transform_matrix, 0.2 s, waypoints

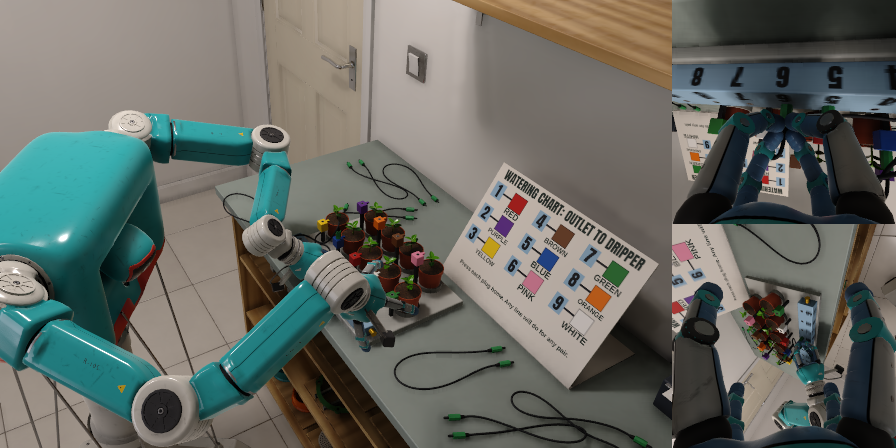R 604 -139 249, 25 60 -76, -96 24 -12, 126, tips 0 -73 123, 72 0 123, 0 72 123, -72 0 123. L 520 134 71, 68 24 -69, -72 39 -57, 7, tips 0 10 121, 8 0 120, 0 -10 122, -11 0 122. Base. Camera 603 -938 1003, -6 81 -59, 100 8 0
right matrix: -0.111 -0.963 0.247 0.604 -0.761 0.242 0.602 -0.139 -0.639 -0.121 -0.760 0.249; gripper: 0.126; thumb: 0.000 -0.073 0.123; index: 0.072 0.000 0.123; middle: 0.000 0.072 0.123; ring: -0.072 0.000 0.123
left matrix: -0.137 -0.719 0.682 0.520 -0.889 0.392 0.236 0.134 -0.437 -0.574 -0.693 0.071; gripper: 0.007; thumb: 0.000 0.010 0.121; index: 0.008 0.000 0.120; middle: 0.000 -0.010 0.122; ring: -0.011 0.000 0.122
base: 0.000 0.000 0.000

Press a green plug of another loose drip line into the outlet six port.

right matrix: -0.111 -0.963 0.247 0.604 -0.761 0.242 0.602 -0.139 -0.639 -0.121 -0.760 0.248
left matrix: -0.136 -0.718 0.682 0.521 -0.889 0.392 0.236 0.134 -0.437 -0.575 -0.692 0.072; gripper: 0.021; thumb: 0.000 0.017 0.123; index: 0.017 0.000 0.123; middle: 0.000 -0.018 0.124; ring: -0.018 0.000 0.124
